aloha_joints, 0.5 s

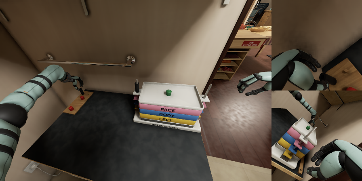R joints 73 64 -24 59 155 -109 -29, 623 -315 197, 5 34 -94, 21 91 35, 14, tips 13 26 105, 18 53 105, 3 53 105. L joints 73 71 -46 42 102 -63 11, 680 569 73, 0 0 -100, -99 -16 0, 33, tips 13 -17 104, 18 -62 105, 4 -62 105. Torso joints 131. Base. Head 14 24. Camera 234 23 485, 73 22 -64, 23 -97 -7
[1.266, 1.238, -0.797, 0.734, 1.778, -1.101, 0.196, 0.40, 0.013, -0.017, 0.104, 0.018, -0.062, 0.105, 0.004, -0.062, 0.105, 1.278, 1.121, -0.416, 1.024, 2.713, -1.904, -0.514, 0.17, 0.013, 0.026, 0.105, 0.018, 0.053, 0.105, 0.003, 0.053, 0.105, 0.131, 0.000, 0.000, 0.000, 0.242, 0.420]

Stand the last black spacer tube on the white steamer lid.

[1.229, 1.233, -0.796, 0.750, 1.760, -1.052, 0.199, 0.41, 0.013, -0.017, 0.104, 0.018, -0.062, 0.105, 0.004, -0.062, 0.105, 1.278, 1.121, -0.416, 1.025, 2.713, -1.904, -0.514, 0.18, 0.013, 0.026, 0.105, 0.018, 0.053, 0.105, 0.003, 0.053, 0.105, 0.131, 0.000, 0.000, 0.000, 0.240, 0.422]
